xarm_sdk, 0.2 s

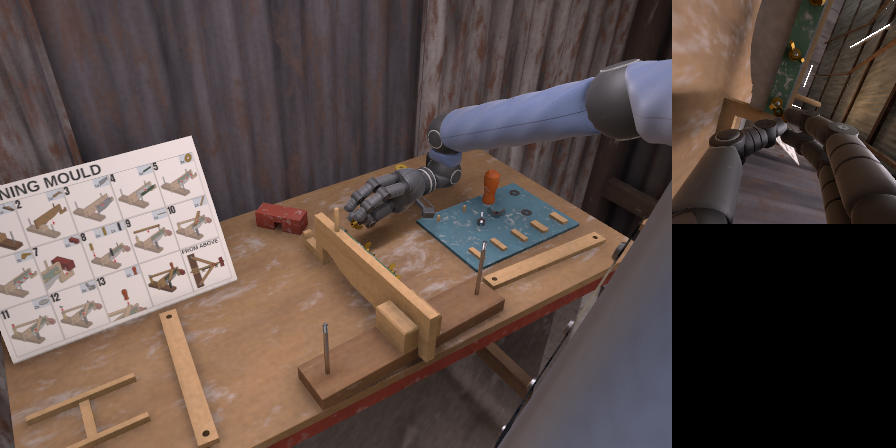R 824 -323 924, -7 100 2, -29 -4 95, 0, tips 0 -8 176, 15 8 178, -15 6 177. Base. Camera 58 247 1593, 67 -45 -59, -58 -82 -3
arm.set_servo_cartesian([823.8, -323.1, 923.8, 88.6, 17.3, -176.4])
arm.set_gripper_position(0)
arm.move_thumb(0.0, -7.9, 175.9)
arm.move_index(15.2, 8.3, 177.8)
arm.move_middle(-15.2, 5.9, 176.5)
base.move(0.0, 0.0, 0.0)

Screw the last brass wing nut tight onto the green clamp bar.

arm.set_servo_cartesian([822.3, -320.9, 922.4, 88.5, 17.3, -176.1])
arm.move_thumb(0.0, -3.4, 174.1)
arm.move_index(15.2, 2.2, 175.6)
arm.move_middle(-15.2, 4.5, 176.0)
